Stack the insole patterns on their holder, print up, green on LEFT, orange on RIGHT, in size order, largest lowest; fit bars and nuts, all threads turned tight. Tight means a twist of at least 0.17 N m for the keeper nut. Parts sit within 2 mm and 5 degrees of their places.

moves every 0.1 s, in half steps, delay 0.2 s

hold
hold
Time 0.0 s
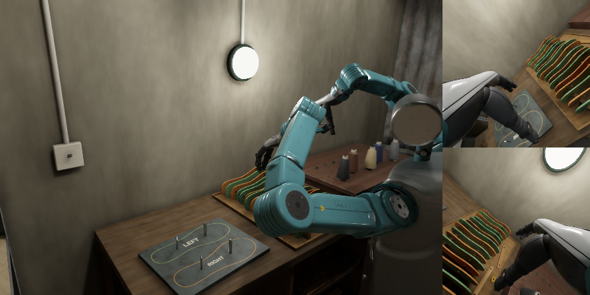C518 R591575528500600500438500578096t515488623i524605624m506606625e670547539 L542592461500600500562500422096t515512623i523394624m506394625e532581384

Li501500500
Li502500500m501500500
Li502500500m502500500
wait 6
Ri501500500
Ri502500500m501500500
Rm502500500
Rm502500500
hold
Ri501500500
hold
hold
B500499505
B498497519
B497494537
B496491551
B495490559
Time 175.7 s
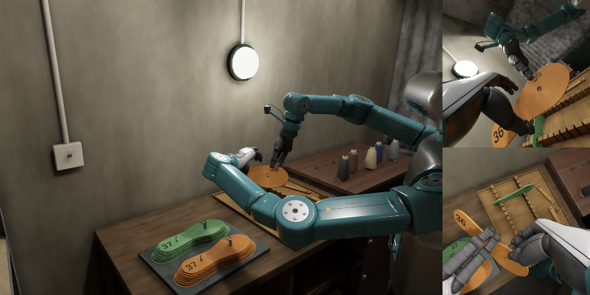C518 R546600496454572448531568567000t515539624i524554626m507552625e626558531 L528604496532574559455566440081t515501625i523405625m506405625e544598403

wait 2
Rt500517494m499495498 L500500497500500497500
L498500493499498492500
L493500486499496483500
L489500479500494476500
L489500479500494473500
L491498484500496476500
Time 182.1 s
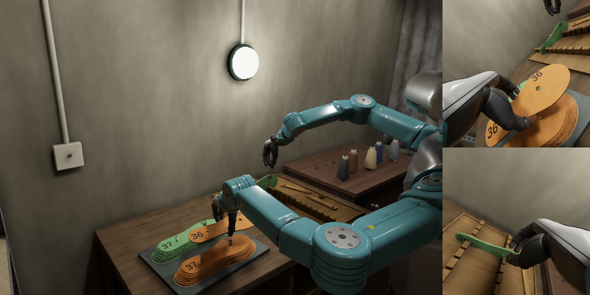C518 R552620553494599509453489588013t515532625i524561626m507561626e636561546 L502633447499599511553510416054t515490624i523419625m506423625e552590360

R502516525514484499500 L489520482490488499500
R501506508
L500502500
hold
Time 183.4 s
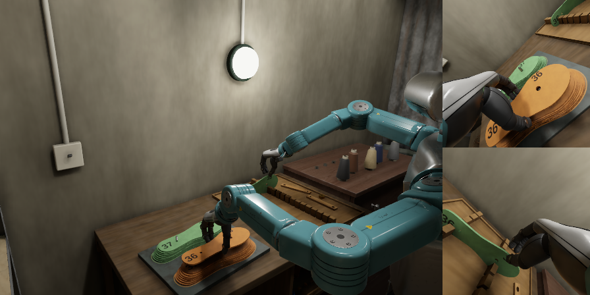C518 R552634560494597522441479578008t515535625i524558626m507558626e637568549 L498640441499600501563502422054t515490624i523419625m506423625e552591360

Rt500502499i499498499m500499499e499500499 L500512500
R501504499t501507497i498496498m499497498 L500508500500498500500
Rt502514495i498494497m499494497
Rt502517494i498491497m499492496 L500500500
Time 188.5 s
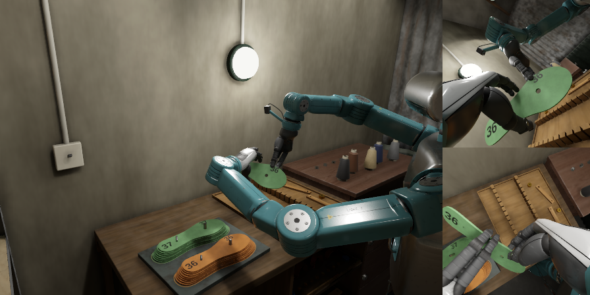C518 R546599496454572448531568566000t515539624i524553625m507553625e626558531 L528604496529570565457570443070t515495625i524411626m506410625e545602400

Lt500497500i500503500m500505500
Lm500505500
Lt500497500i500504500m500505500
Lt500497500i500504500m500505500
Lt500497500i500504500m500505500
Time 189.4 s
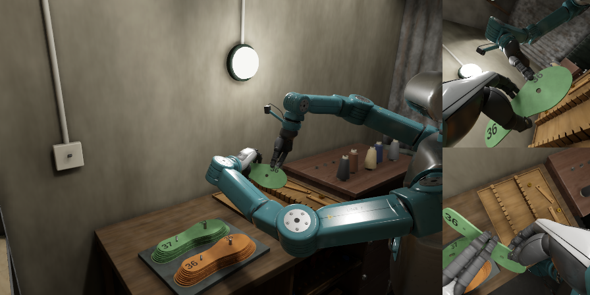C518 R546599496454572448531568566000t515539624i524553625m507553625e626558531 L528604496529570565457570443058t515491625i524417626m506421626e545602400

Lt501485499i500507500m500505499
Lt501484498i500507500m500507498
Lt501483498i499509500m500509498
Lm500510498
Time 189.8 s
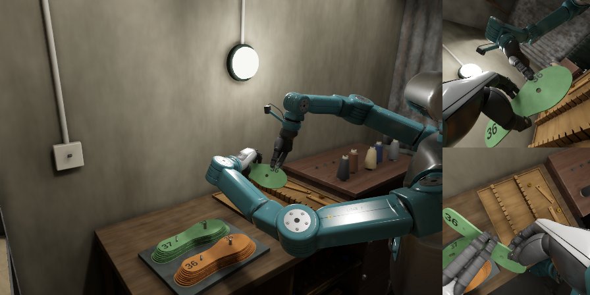C518 R546599496454572448531568566000t515539624i524553625m507553625e626558531 L528604496528570565457570443055t515489624i524417625m506421625e545602400

Li499509499
Rt503516494 Lm500509498
hold
Rt502512496i498494498m499496498
R500496500t501504498i499498499m500498499 L500496500
R500494500t500499500i500501500m500501500 L500494500
Rt500499500i500501500m500501500
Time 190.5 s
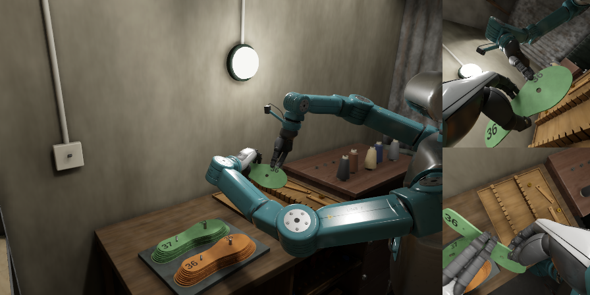C518 R546599496454572448531568566000t515539624i524553625m507554625e626558531 L528604496529570565457570443055t515489624i523418625m506422625e545602400

Rt500499500i500502500m500502500
Rt500498500i500502500m500502500
R500498503t500494500i500506500m500506500
R506490508i500506500m500506500
R512482516i500505500
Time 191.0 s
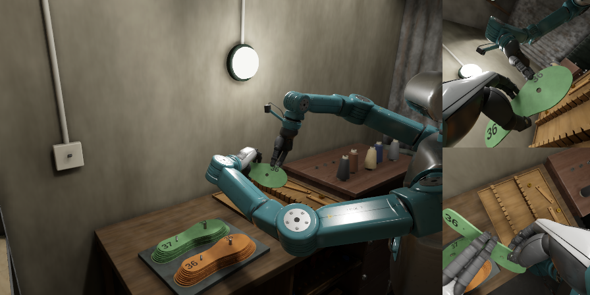C518 R546599496454572448531568566005t515536624i524556625m507556625e626557531 L528603496529570565457570443055t515489624i523418625m506422625e545602400

R519476527 L493504496497496500500
R522478538m499501500 L481510488491486498500
R524504545 L460524473480470496500
R523532550e528510544 L437540460470454492500
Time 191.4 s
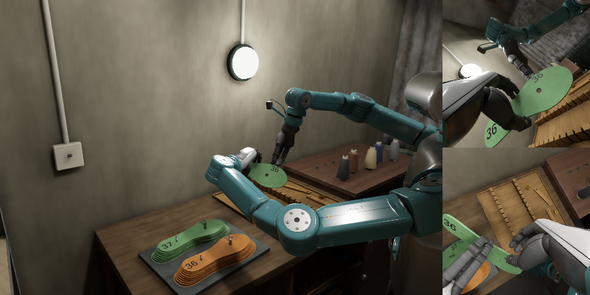C518 R549595500454572448531568566015t515531624i524562625m507562625e630556536 L527604496527571565459569441055t515489624i523418625m506422625e545602398

R518540543 L419550450461442490500
R513530528 L410554445457436488500
R507516514 L409556443457434488500e497456458
L407556445455434490500
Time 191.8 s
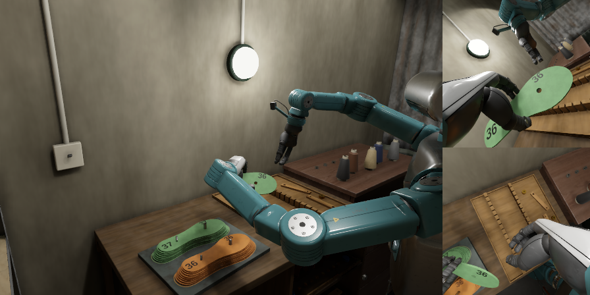C518 R553600510454572448530568566016t515531624i524562625m506562625e635558544 L512613486511585552488553416053t515489624i523419625m506423625e545597386

R500500500 L405556445455434490500
L405558448455436490500
L411562453460440491500
L422560458464446492500
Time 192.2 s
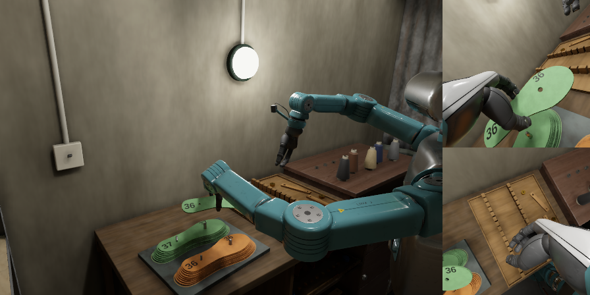C518 R554601511454572448531568566016t515531624i524562625m506562625e635559544 L492626474500597525535523409053t515489624i523419625m507423625e544589386

L447546472474464496500
L472528486486480498500
L491514495493492499500
L499506499
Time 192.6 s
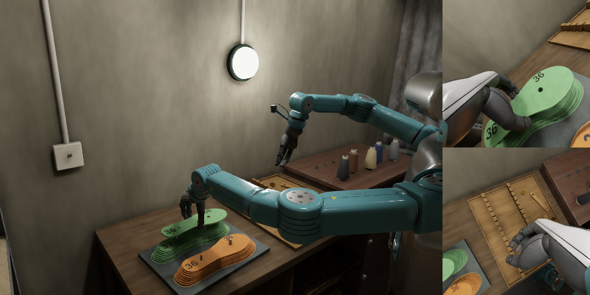C518 R554601511454572448531568566016t515531624i524562625m506562625e635559544 L478637465500600503563502423053t515489624i523419625m507423625e543588394

L500500500499500501500
L500500500
hold
hold
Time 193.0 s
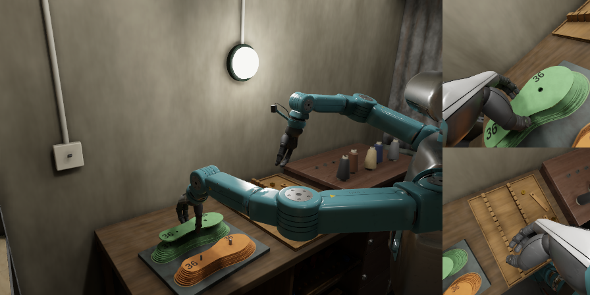C518 R554601511454572448531568566016t515531624i524562625m506562625e635559544 L477638465500600501565500424053t515489624i523419625m507423625e543588395

L500502500501500499500
L499504499503502497500
L496504499504502496500
L496504499504502496500
L497506500
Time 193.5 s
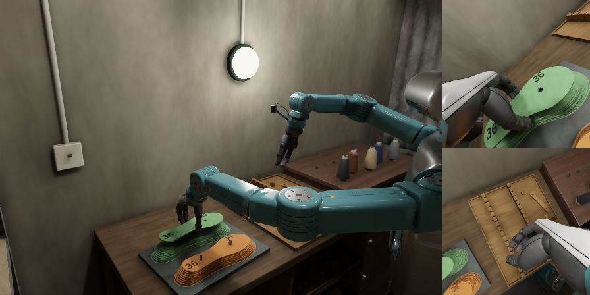C518 R554601511454572448531568566016t515531624i524562625m506562625e635559544 L477639465502600502564500424053t515489624i523419625m507423625e543589395

L500508500501500499500
L500512500
L500514500
L500512500t502484499i500508500
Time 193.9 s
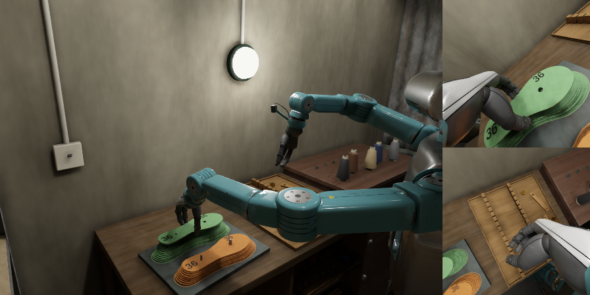C518 R554601511454572448531568566016t515531624i524562625m506562625e635559544 L477640465504600504564501423053t515489624i523419625m507423625e543590396

L500506500
L500502500
hold
hold
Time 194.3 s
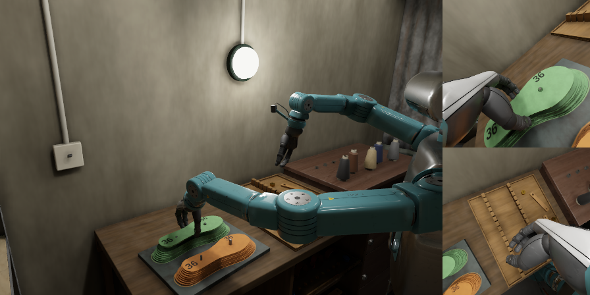C518 R554601511454572448531568566016t515531624i524562625m506562625e635559544 L477643465504600504564500423053t515489624i524419625m507423625e543591396

L500508500t501488499i500506499m499506499
L500514500t500496500i500502500m500502500
L500512500t500501500i500499500m500499500
Lt500501500i500499500m500499500
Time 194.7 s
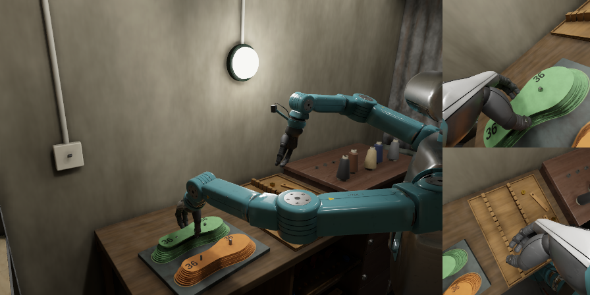C518 R554601511454572448531568566016t515531624i524562625m506562625e635559544 L477644465504600504564500423054t516489625i524418625m506422625e543592396

L500498500t500501500i500498500m500498500
L500488500t500502500i500498500m500498500
L500450500t500505500i500495500m500493500e497470495
L500412500t500509500i500491500m500487500e498452493
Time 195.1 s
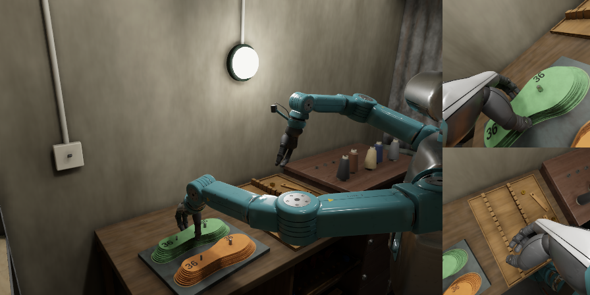C518 R554601511454572448531568566016t515531624i524562625m506562625e635559544 L477644465504600504564500423058t515491625i524416625m506420625e543592396

L501404499t500507500i500493500m500489500
L501422499
L500458500t500501500
L499486501
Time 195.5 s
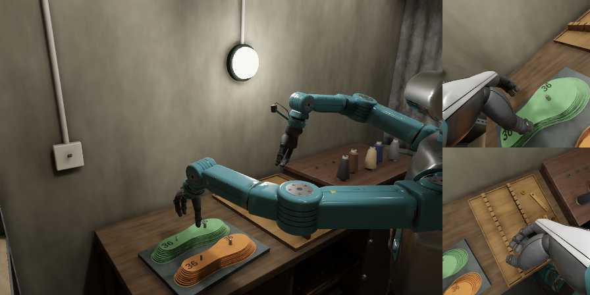C518 R554601511454572448531568566016t515531624i524562625m506562625e635558544 L477628464503600504564501423076t515499625i524408626m506408625e542583396

hold
hold
R511500515501500499500t500497500i500503500m500503500 L512486505504498504500t500499500i500502500m500503500
R525500535504502496500t500492500i500509500m500508500 L525468511509494508500t500493500i500508500m500508500
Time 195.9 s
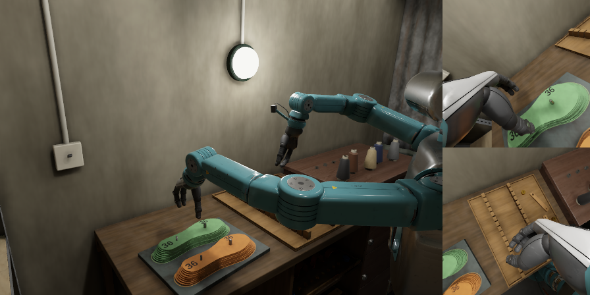C518 R554601511454572448531568566016t515531624i524562625m506562625e635559544 L476624465503600504564501423077t515499625i524408626m506408625e542582396

R544498565508502494500t500492500m500508500 L545438521515488516500t500489500i500511500m500512500
R558498591511502491500 L563414532521484521500t500490500i500511500m500512500
R566498609511502488500e559492545 L572400537526482525500t500490500i500512500m500512500
R567498618512502487500 L573396541527480527500t500490500i500512500m500511500
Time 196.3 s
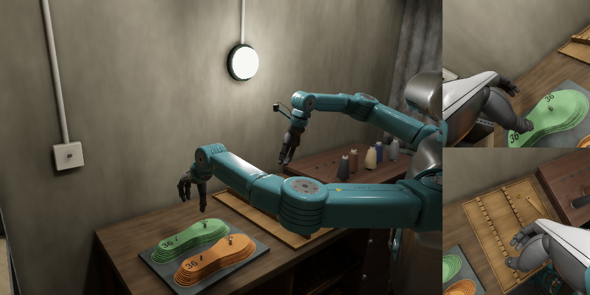C518 R560601521456575451534564569031t515524624i524570625m506570625e643558551 L483615468494599512568513428060t515492625i524417626m506417625e544579385

R563498622512502487500 L579398541527480527500t500490500i500506500m500505500
R559500627512504487500 L586404536527480527500t500501500m500501500e505474491
R559498627513504488500 L595412528528480525500t500497499i499504499m500504499
R559498624513504488500e542496519 L605420521528480525500t500498500i500502500m500502500
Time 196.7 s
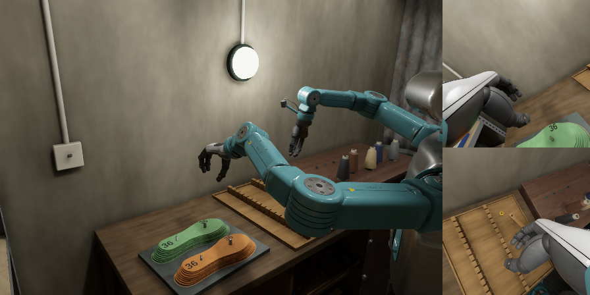C518 R575601546462583458540555573033t514523624i524571625m506571625e655558559 L499593477472592528572540443037t515480625i524429626m506428625e545573379

R561498621513502488500 L616428514527480527500t500495500
R567498618513502488500 L622434510527478527500t500496500i500502500m500501500
R573500613513504488500 L627438508526478525500t500490498i499505499m500505499e496460571
R577500606513504488500 L622440507526480525500t500499500i500499500m500499500e502450588
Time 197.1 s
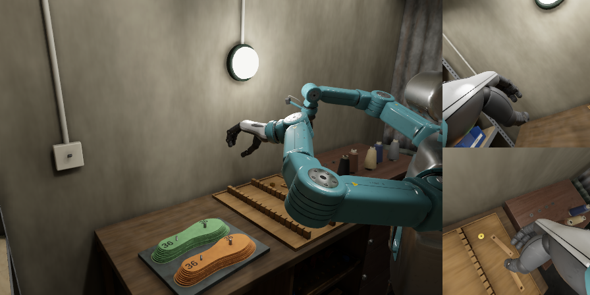C518 R588601573469589467546544577033t514523624i524571625m506571625e664558563 L521575481450577540569564465033t515478625i524430626m506430625e545569384

R585498597513502488500 L604450506521482521500m500498500
R592498589513502488500e555500514 L577462507515486516500
R597498583513504488500e562502512 L544476504508492509500
R604500576513504488500e564508512 L517492502502496504500
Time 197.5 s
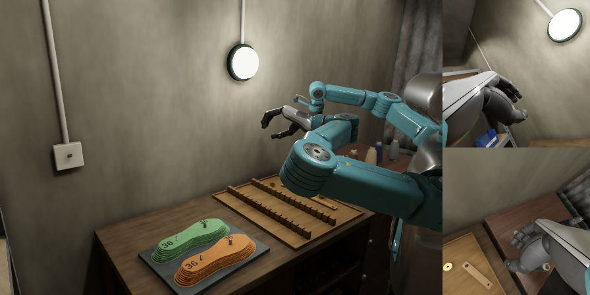C518 R606601595477594476552533579033t514523624i524571625m506571625e675560566 L544563482432558545560579487030t515475624i524431625m506430625e546560402

R608500571513504488500e570510508
R610500568512502487500e571512504 L499502501
R616498565511502488500e570514503
R616500565513504488500e565520502
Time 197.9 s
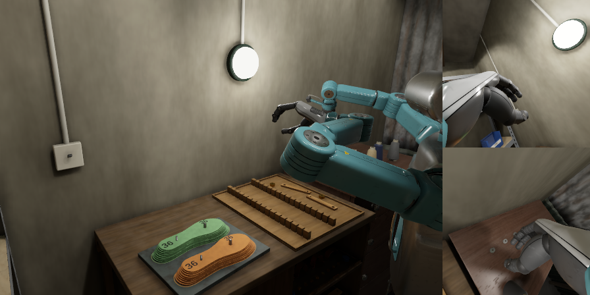C518 R629601612485598485556521580033t514523624i524571625m506571625e689561568 L547560482429555544557581491031t515476624i524430625m506430625e547558404

R612500567513504488500e557520499
R608500571512502487500e545516497
R601500573512502487500e535512496
R592500571512504489500e527512497
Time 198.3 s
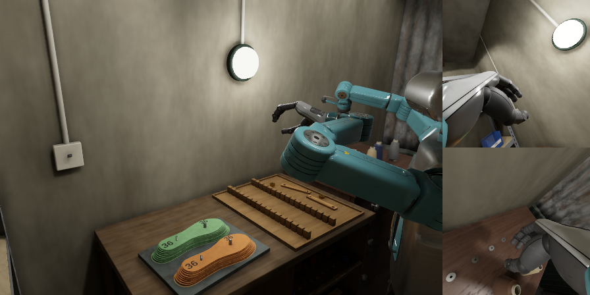C518 R654601626493600493559509580033t514523624i524571625m506571625e702565567 L548561482429555544558581490031t515476624i524430625m506430625e547558404

R569498555509502492500
R543500536507502495500
R518500516505500497500
L500500500
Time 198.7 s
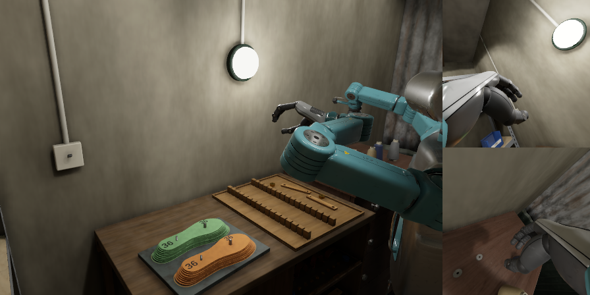C518 R672601640500600500561500580033t514523624i524571625m506571625e706567567 L548560482429555544558581490031t515476624i524430625m506430625e547558404

hold
R499500501
hold
hold
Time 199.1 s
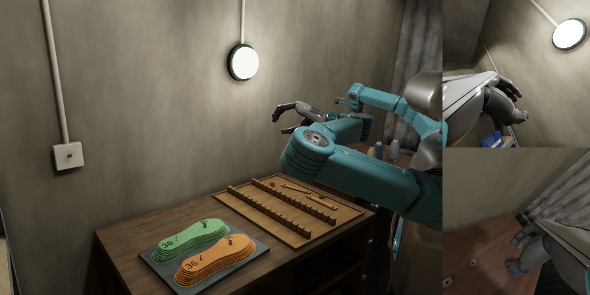C518 R673601641501600502561498580033t514523624i524571625m506571625e706568567 L548561482429555544558581490031t515476624i524430625m506430625e547558404

hold
B501505500
B503513500
B506522499
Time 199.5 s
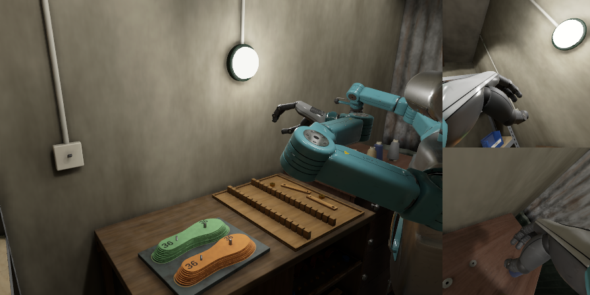C518 R673601641501600502561498580033t514523624i524571625m506571625e706568566 L547560482429555544557581490031t515476624i524430625m506430625e546558404

B508530499
B510538500
B512545500
B513551499
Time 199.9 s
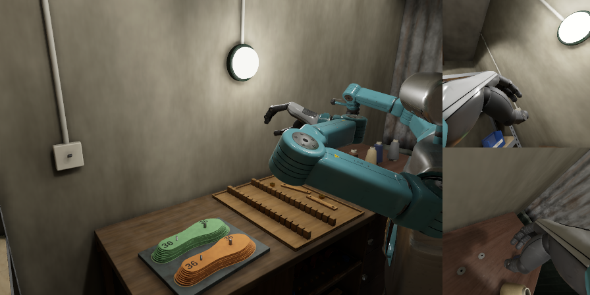C518 R663601632501600502561498579033t514523624i524571625m506571625e696568558 L537560474429555544557581490031t515476624i524430625m506430625e536558396

B515555499
B516559499
B516563499
B517565499
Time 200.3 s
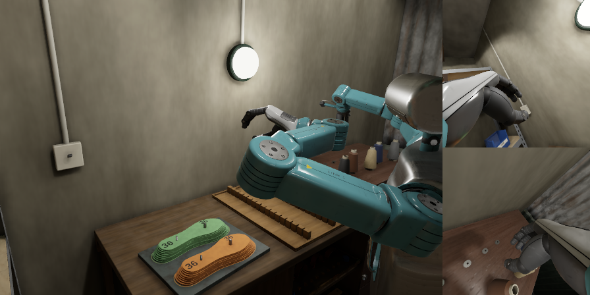C518 R644601616501600502561498579033t514523624i524571625m506571625e676568541 L518560458429555544557581490031t515476624i524430625m506430625e517558380

R500498497 B517565499
B517563499
B516561499
B515559499
